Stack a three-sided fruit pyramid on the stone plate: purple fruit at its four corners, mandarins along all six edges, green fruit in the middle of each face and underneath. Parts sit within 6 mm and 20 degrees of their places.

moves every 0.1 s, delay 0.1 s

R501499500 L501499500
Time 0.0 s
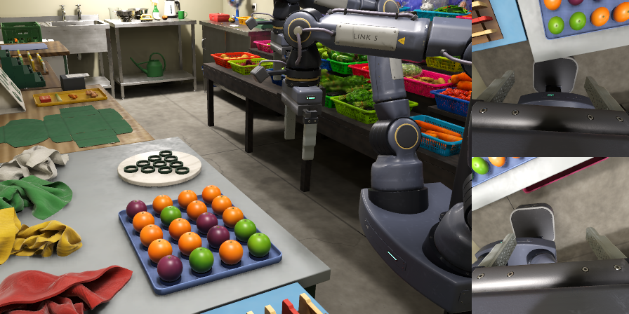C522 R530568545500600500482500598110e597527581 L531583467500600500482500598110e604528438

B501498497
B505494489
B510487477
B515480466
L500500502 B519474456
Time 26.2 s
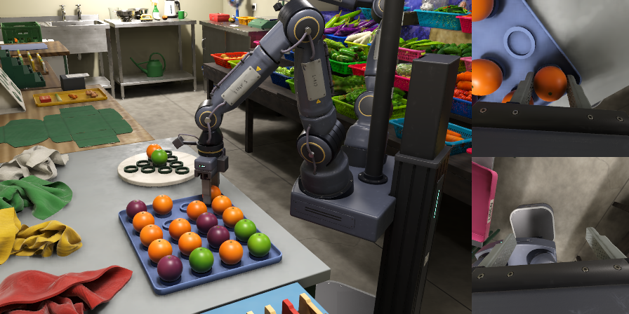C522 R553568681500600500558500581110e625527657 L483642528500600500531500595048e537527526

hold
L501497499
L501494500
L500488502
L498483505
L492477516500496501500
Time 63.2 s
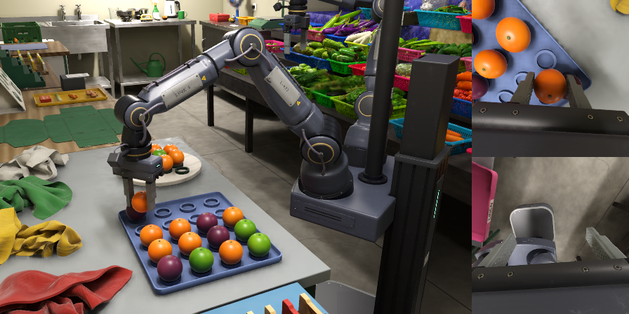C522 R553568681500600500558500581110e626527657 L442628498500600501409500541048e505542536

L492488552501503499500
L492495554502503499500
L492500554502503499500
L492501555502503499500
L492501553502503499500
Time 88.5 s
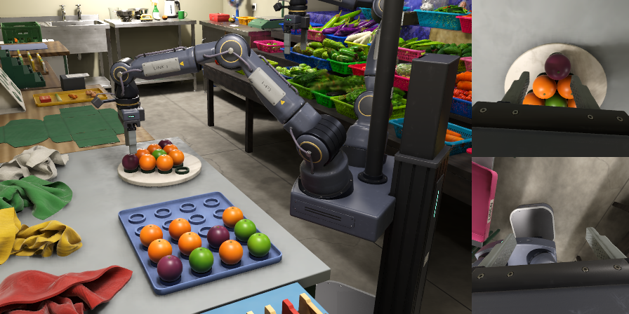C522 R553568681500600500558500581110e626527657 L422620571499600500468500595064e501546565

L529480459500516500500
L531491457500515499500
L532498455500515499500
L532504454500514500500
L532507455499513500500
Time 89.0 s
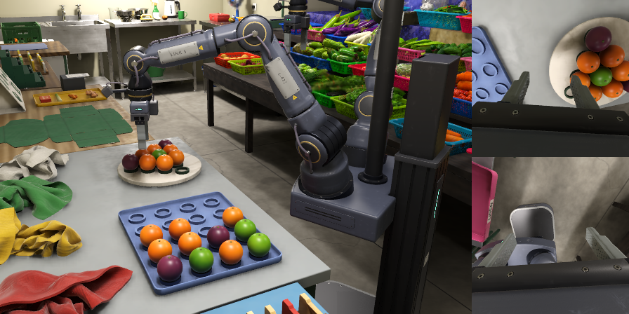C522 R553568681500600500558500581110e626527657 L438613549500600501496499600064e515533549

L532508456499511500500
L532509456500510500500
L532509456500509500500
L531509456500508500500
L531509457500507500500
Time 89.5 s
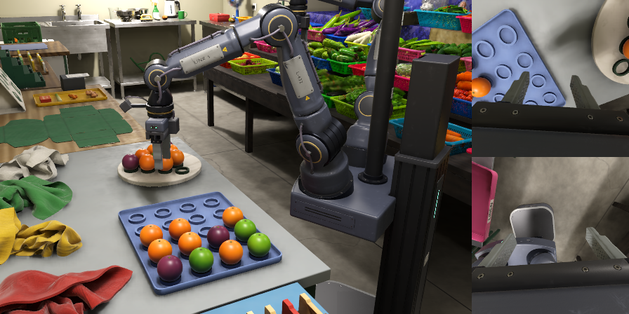C522 R553568681500600500558500581110e626527657 L454618525499600500516500599064e527529534

L532510457499506499500
L532510455499505499500
L531509456500504500500
L532509456500503500500
L532510456500503500500
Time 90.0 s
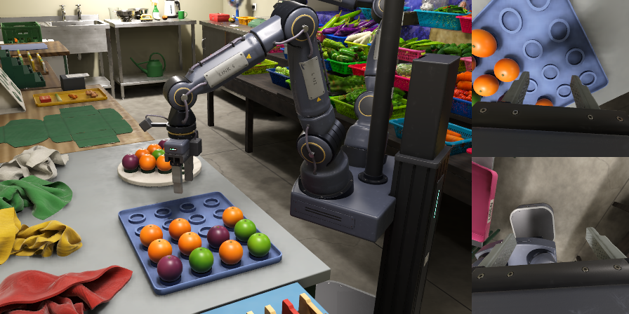C522 R553568681500600500558500581110e625527657 L471624502500600501525499597064e535528526

L531509456500503500500
L531509457499503500500
L528508463499502500500
L523507468500502500500
L516505477
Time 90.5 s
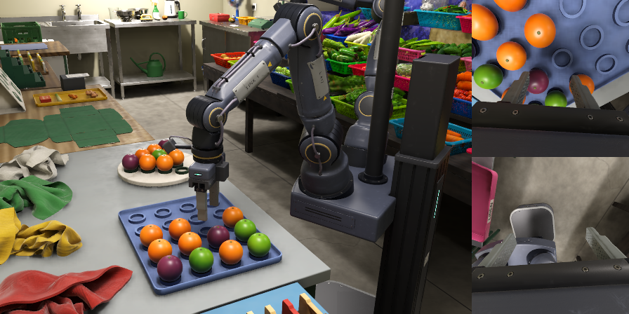C522 R553568681500600500558500581110e625527657 L486629480500600500530500595064e533528525

L510503486499501500500
L505501494
hold
L501499500
hold
L501500500
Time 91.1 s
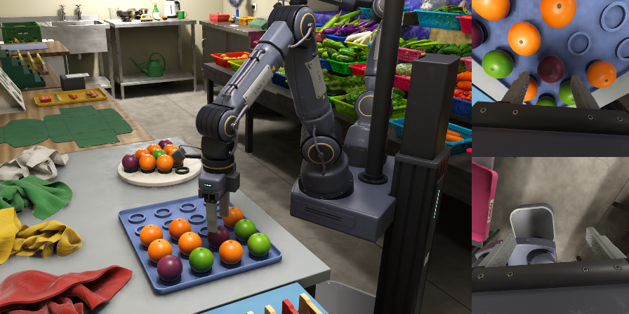C522 R553568681500600500558500581110e625527657 L490630474500600500531500595064e532529525

L501508500
L500517501e480506504
L500523501
L500524500500500500497
L501518500
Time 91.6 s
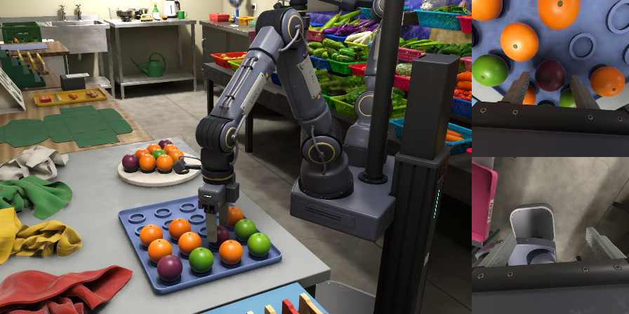C522 R553568681500600500558500581110e625527657 L490639475500600500531500595064e523532526

L501510500
L501503500
L502500500500500500497
L501499500
L501499500500500500497
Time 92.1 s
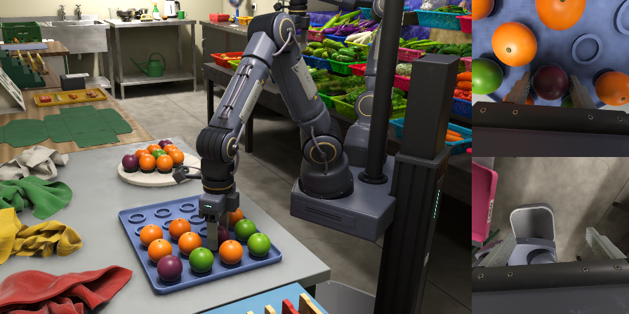C522 R553568681500600500558500581110e625527657 L490642475500600500531500595058e520533526

hold
L501499500500500501497
hold
L501499500500500500497
hold
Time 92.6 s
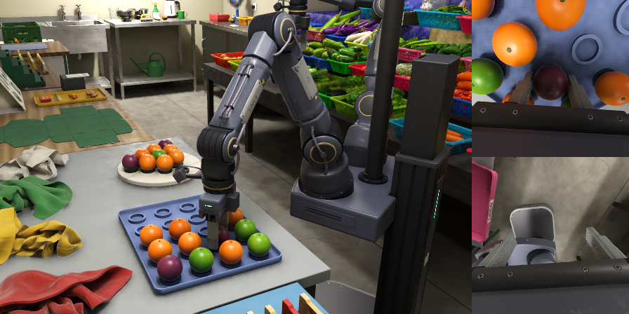C522 R553568681500600500558500581110e625527657 L490642475500600500531500595051e520533526

L501499500500500500497
hold
L501499500500500500497
L501497500
L501495501500500500497
L500489502
L499483506500500500497
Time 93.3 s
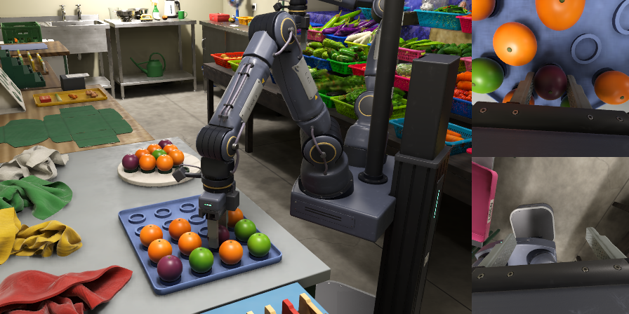C522 R553568681500600500558500581110e625527657 L490641475500600500531500595048e522532526

L495478518500501500500
L491477532500502500500
L487483544500503500500
L485492550501504500500
L484496554501504500500
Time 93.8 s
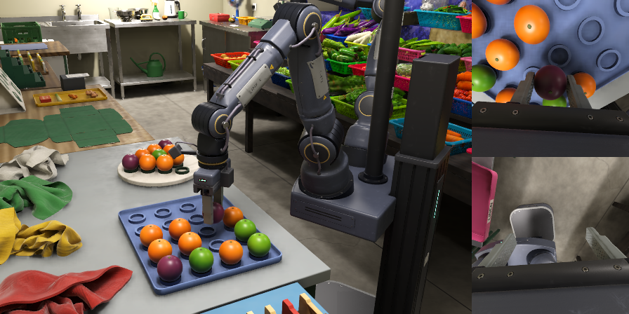C522 R553568681500600500558500581110e625527657 L485631490500600500535500594048e539527524

L484496554500504500500
L484496553500504500500
L484496553500504500500
L484497553501504500500
L484497554501504500500
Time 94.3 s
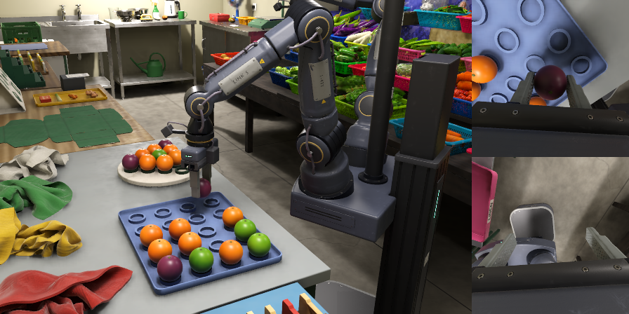C522 R553568681500600500558500581110e625527657 L476630519500600499542500591048e539527525

L483496554501504500500
L483496553500504501500
L484496554500504501500
L484496553501504500500
L484496553501504500500
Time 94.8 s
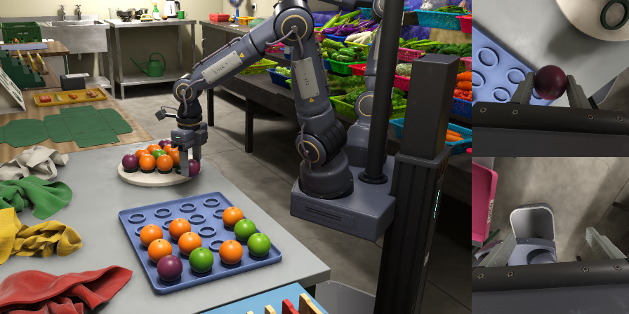C522 R553568681500600500558500581110e625527657 L467628548500600500548500587048e530527535

L484497553500504500500
L486498546500504501500
L489500539501503500500e487506527
L493503525501502500500
L496505514
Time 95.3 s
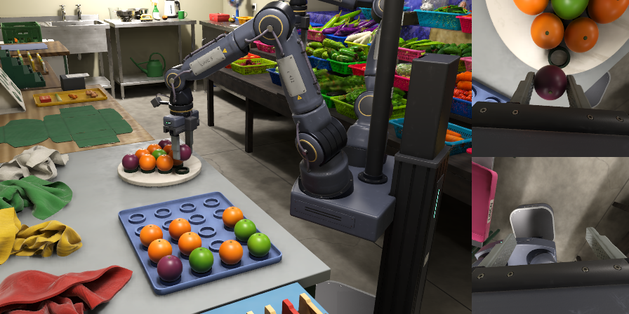C522 R553568681500600500558500581110e626527657 L459628572501600500554500584048e522530549

L499504505
hold
hold
hold
L501505499
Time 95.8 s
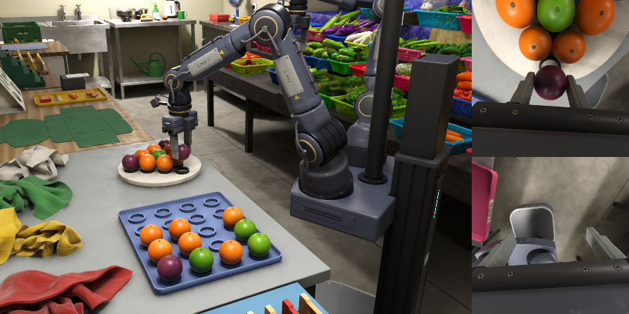C522 R553568681500600500558500581110e626527657 L458629575500600500555500584048e521530551

L501512499
L501518499
L501519499
L500513499
L500506499500501501516
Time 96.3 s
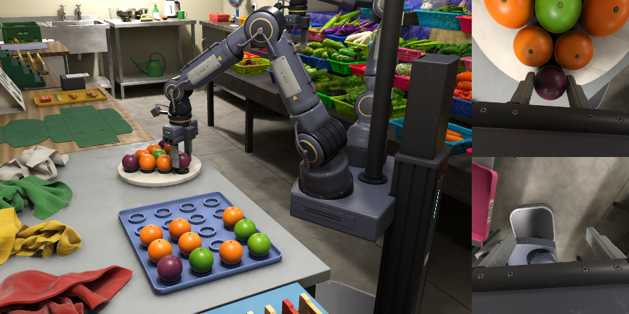C522 R553568681500600500558500581110e626527657 L458638574500600500554500584048e518532553

L501502499
L501500500500500500500
L501499500
hold
hold
hold
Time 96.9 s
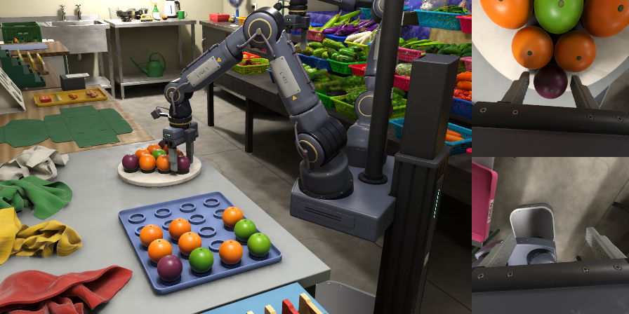C522 R553568681500600500558500581110e626527657 L458638574500600500555500584064e517533553

hold
L501498500
L501495500
L501490499
L502484497
L506475492500498500500
L511467486500496500500
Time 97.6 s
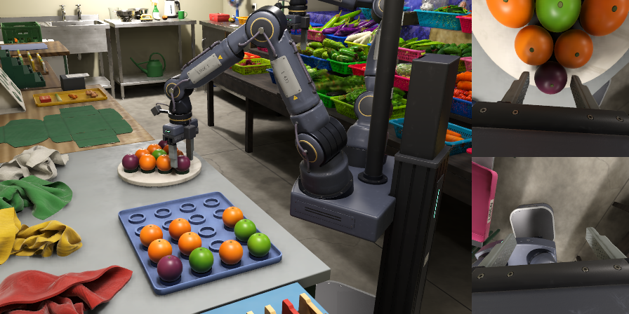C522 R553568681500600500558500581110e626527657 L458633574500600500555500584064e521530550

L520468475500494500500
L526477466500492500500
L529487459500491500500
L530496457500492500500
L529502456500492499500
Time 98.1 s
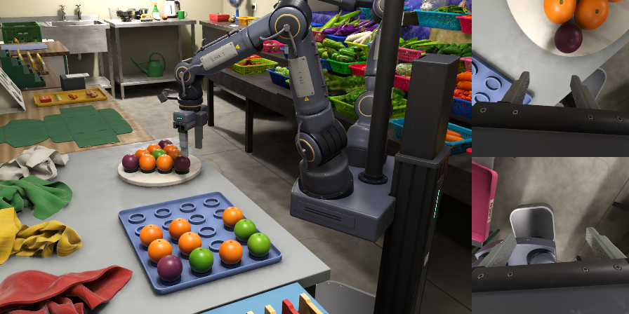C522 R553568681500600500558500581110e626527657 L470621557499600500543500590064e537527529

L528504455500492499500
L527505454499493500500
L527506454499495500500
L526506454500495500500
L525505452500495500500
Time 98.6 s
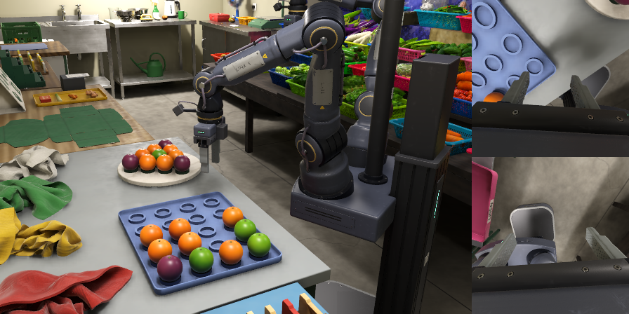C522 R553568681500600500558500581110e625527657 L485624533500600500532500595064e553530510

L524505452500496500500e531511477
L523506451499497499500e528511481
L521506451499498499500
L520505451499498500500
L519505451
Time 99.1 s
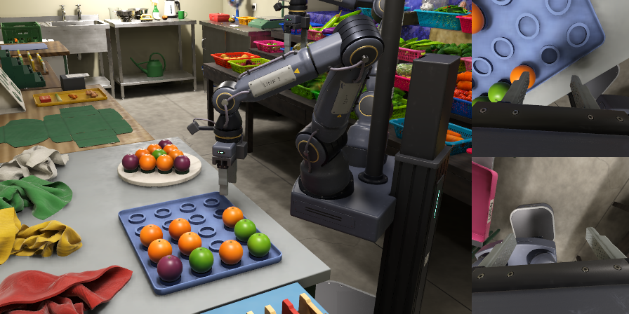C522 R553568681500600500558500581110e625527657 L496627507500600500526500597064e569536501

L517505452500499500500
L514504457500498500500
L512504464e508507493
L508502476e505506494
L504501485e502503497
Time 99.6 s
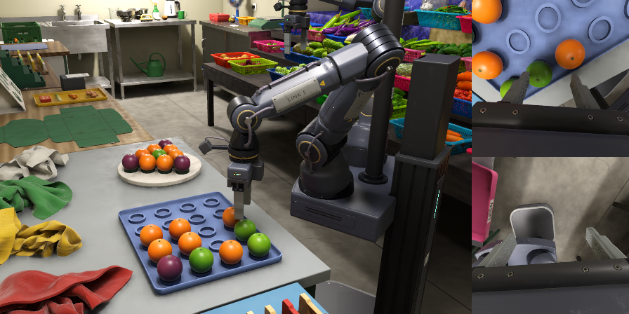C522 R553567681500600500558500581110e625527657 L504630485500600501523499597064e575540497

L502500493e500501499
Le499500500
hold
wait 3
L500500501
hold
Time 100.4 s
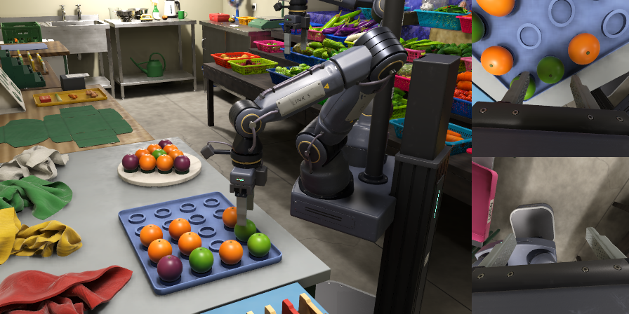C522 R553568681500600500558500581110e625527657 L505630482500600500523500597064e575540497

hold
hold
L500508500
L500518500
L500524501
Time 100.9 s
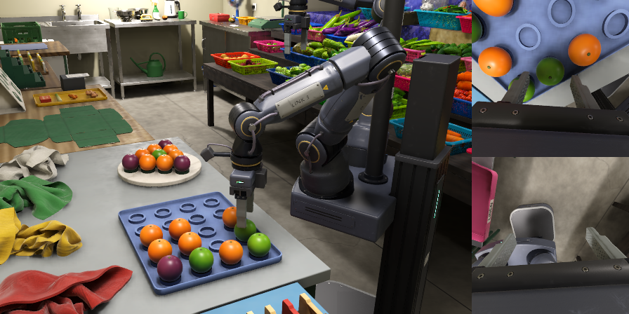C522 R553568681500600500558500581110e625527657 L505634482500600501523500597064e573540496

L500524501500500500495
L501517501
L501509500
hold
hold
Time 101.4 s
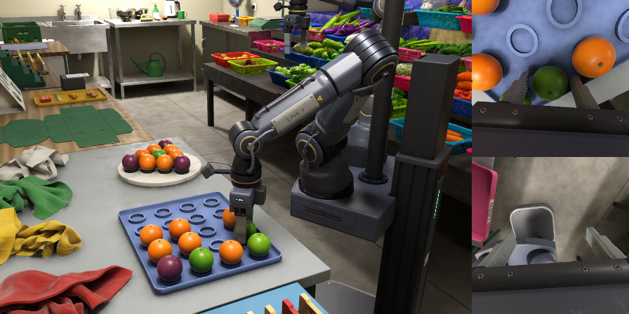C522 R553567681500600500558500581110e625527657 L505642482500600501523500597059e570541494

L500500500500499500495
hold
L500499500499500500495
L501499500
L501499500500500500495
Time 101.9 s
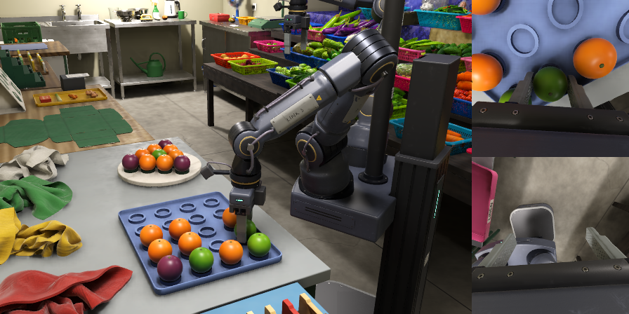C522 R553568681500600500558500581110e625527657 L505642482500600500523500597050e569541495

hold
hold
L501497501
L501494501500500500496
L500488501
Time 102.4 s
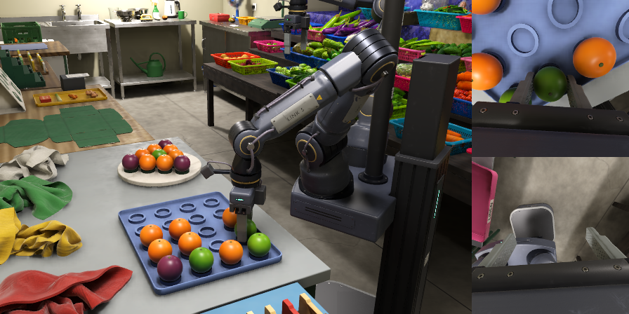C522 R553568681500600500558500581110e625527657 L505641482500600500523500597048e570541495

L499481501e509499504
L498468504
L495457508500501500500
L490453516
L485453523500501500500
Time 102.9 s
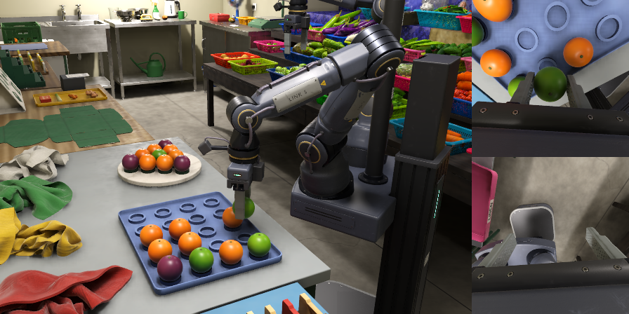C522 R553567681500600500558500581110e625527657 L502624486500600500524500597048e575539500

L480458531e493494506
L476464536501501500500e486494504
L472472541e478491507
L471480543500501500500e473490510
L470485546500501500500
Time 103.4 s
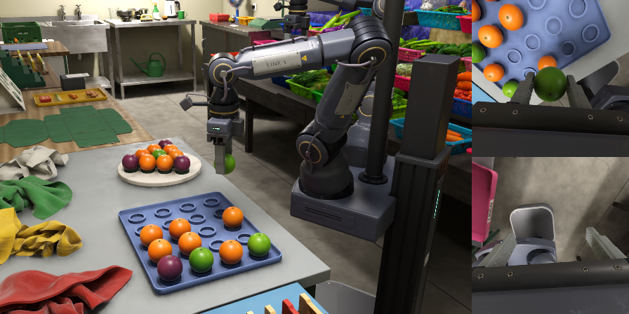C522 R553568681500600500558500581110e625527657 L489606505500600500525500597048e566534504

L469489546
L469493546501501500500
L469496546
L469497545500502501500
L469498546
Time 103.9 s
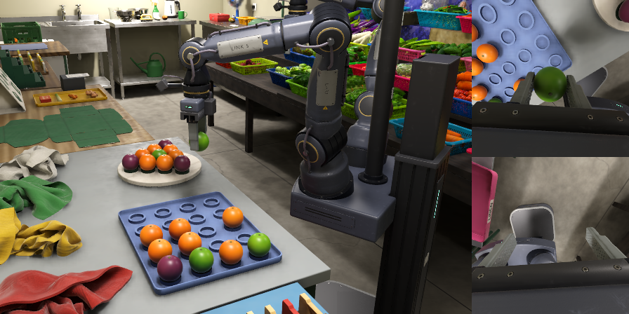C522 R553568681500600500558500581110e625527657 L472603530501600500527500596048e547528517

L469498547
L469498546
L470498544501501500500
L469499546
L469501546500501501500
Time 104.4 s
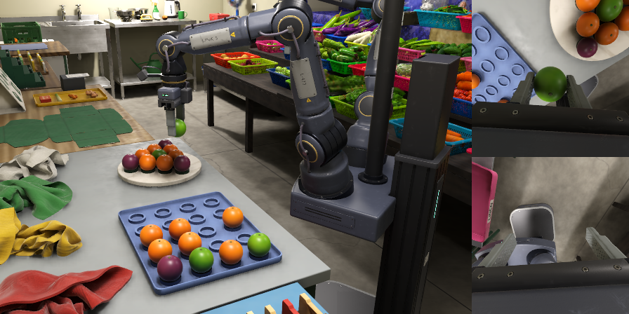C522 R553568681500600500558500581110e625527657 L455603555501600500529500596048e529528537

L470505545500502501500
L472512543
L473519540
L479526531500501501500
L486530520e483513522
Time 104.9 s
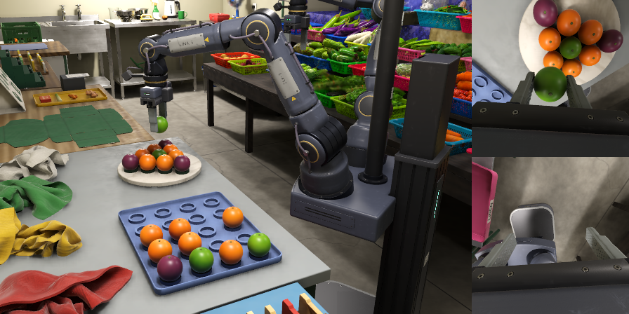C522 R553568681500600500558500581110e626527657 L440611577500600500531500595048e513535555

L494525509
L499515502
L501506499
hold
hold
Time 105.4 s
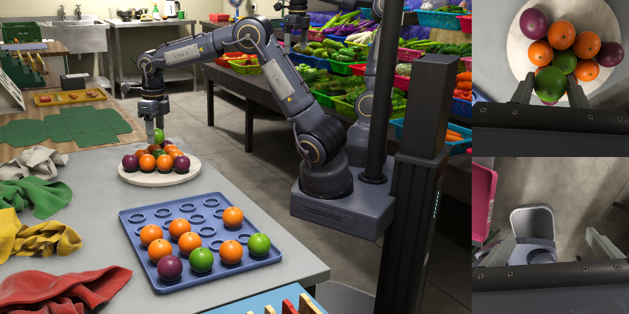C522 R553568681500600500558500581110e626527657 L438619580500600500531500595048e510537559

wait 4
L501499499
hold
hold
hold
L501505499
L500512499
L500518500
L501519500
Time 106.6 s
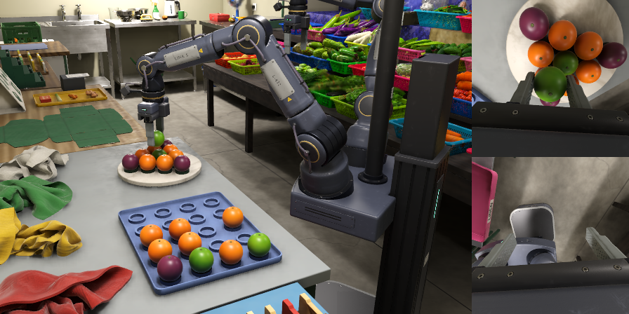C522 R553568681500600500558500581110e626527657 L438623579500600500531500595048e509538559

L501514500
L501507499500500500516
hold
L501500500
hold
